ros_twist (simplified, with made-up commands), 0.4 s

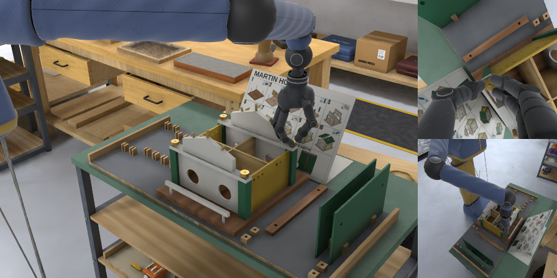R 870 -461 199, -1 0 -100, -86 51 1, 11, tips 0 -16 175, 15 14 176, -15 21 178. Base. Camera -241 -1313 968, 58 65 -49, 73 -68 -3

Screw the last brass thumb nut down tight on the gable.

twist: {linear: {x: 0.001, y: -0.001, z: -0.001}, angular: {x: 0.00, y: 0.00, z: 0.00}}
gripper: {position: 0.019}
thumb: {thumb_x: 0.000, thumb_y: -0.007, thumb_z: 0.000}
index: {index_x: 0.000, index_y: 0.009, index_z: 0.001}
middle: {middle_x: 0.000, middle_y: 0.008, middle_z: 0.000}
cmd_vel: {linear: {x: 0.000, y: 0.000}, angular: {z: 0.000}}
